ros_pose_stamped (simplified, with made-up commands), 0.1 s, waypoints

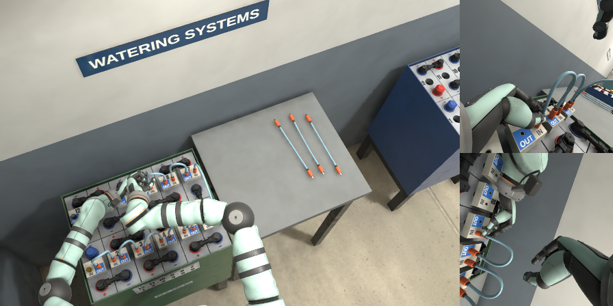R 614 11 1073, 55 -64 -54, 77 64 2, 9, tips 13 24 104, 13 55 105, 6 37 62. L 648 29 927, -15 -91 -39, -99 16 -1, 0, tips 13 -33 105, 14 -48 107, 6 -38 53. Base. Camera 13 -87 2394, 43 -12 -90, -23 -97 2
right_pose: {position: {x: 0.6143, y: 0.0108, z: 1.0728}, orientation: {x: 0.376, y: 0.793, z: -0.196, w: 0.437}}
right_gripper: {position: 0.0093}
right_thumb: {thumb_x: 0.0128, thumb_y: 0.0239, thumb_z: 0.1044}
right_index: {index_x: 0.0130, index_y: 0.0551, index_z: 0.1054}
right_middle: {middle_x: 0.0056, middle_y: 0.0365, middle_z: 0.0618}
left_pose: {position: {x: 0.6483, y: 0.0287, z: 0.9274}, orientation: {x: 0.538, y: -0.639, z: 0.359, w: 0.417}}
left_gripper: {position: 0.0000}
left_thumb: {thumb_x: 0.0127, thumb_y: -0.0326, thumb_z: 0.1047}
left_index: {index_x: 0.0145, index_y: -0.0478, index_z: 0.1066}
left_middle: {middle_x: 0.0057, middle_y: -0.0378, middle_z: 0.0528}
base: {forward: 0.0000, left: 0.0000, turn_left: 0.000}

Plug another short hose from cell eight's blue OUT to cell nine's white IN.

right_pose: {position: {x: 0.6167, y: 0.0105, z: 1.0717}, orientation: {x: 0.377, y: 0.793, z: -0.197, w: 0.436}}
right_gripper: {position: 0.0103}
right_thumb: {thumb_x: 0.0130, thumb_y: 0.0235, thumb_z: 0.1045}
right_index: {index_x: 0.0125, index_y: 0.0549, index_z: 0.1056}
left_pose: {position: {x: 0.6483, y: 0.0287, z: 0.9135}, orientation: {x: 0.542, y: -0.638, z: 0.353, w: 0.418}}
left_thumb: {thumb_x: 0.0204, thumb_y: -0.0773, thumb_z: 0.0715}
left_index: {index_x: 0.0251, index_y: -0.0005, index_z: 0.0682}
left_middle: {middle_x: 0.0057, middle_y: -0.0377, middle_z: 0.0520}
base: {forward: -0.0001, left: 0.0007, turn_left: 0.000}
